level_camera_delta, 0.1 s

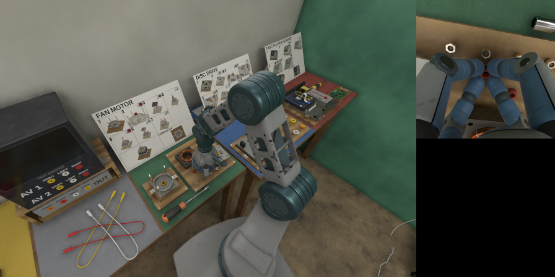R -12 737 463, 0 100 0, -100 0 -8, 12, tips 0 -15 158, 16 0 157, 0 15 158, -15 0 158. Base. Camera 1563, 0 75 66, 100 0 0

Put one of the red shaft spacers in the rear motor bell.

R500496500500500500497t500502500i499500499m500498500r502500499
